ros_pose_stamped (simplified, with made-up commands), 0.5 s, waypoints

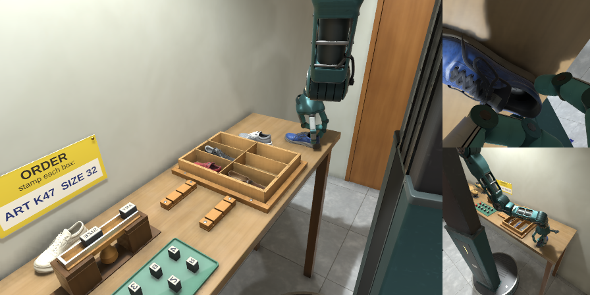R 122 -424 856, -17 6 -98, -94 30 18, 42, tips 0 30 107, 25 14 152, -26 15 153. Base. Camera 61 546 1356, 34 -80 -49, -93 -36 -6
pose: {position: {x: 0.1217, y: -0.4236, z: 0.8563}, orientation: {x: 0.586, y: -0.806, z: -0.072, w: 0.051}}
gripper: {position: 0.0424}
thumb: {thumb_x: 0.0000, thumb_y: 0.0298, thumb_z: 0.1066}
index: {index_x: 0.0250, index_y: 0.0145, index_z: 0.1522}
middle: {middle_x: -0.0257, middle_y: 0.0149, middle_z: 0.1527}
base: {forward: 0.0000, left: 0.0000, turn_left: 0.000}

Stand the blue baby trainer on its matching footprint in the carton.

pose: {position: {x: 0.1218, y: -0.4238, z: 0.8564}, orientation: {x: 0.586, y: -0.806, z: -0.072, w: 0.051}}
gripper: {position: 0.0180}
thumb: {thumb_x: 0.0000, thumb_y: 0.0289, thumb_z: 0.1065}
index: {index_x: 0.0087, index_y: 0.0049, index_z: 0.1492}
middle: {middle_x: -0.0085, middle_y: 0.0048, middle_z: 0.1500}
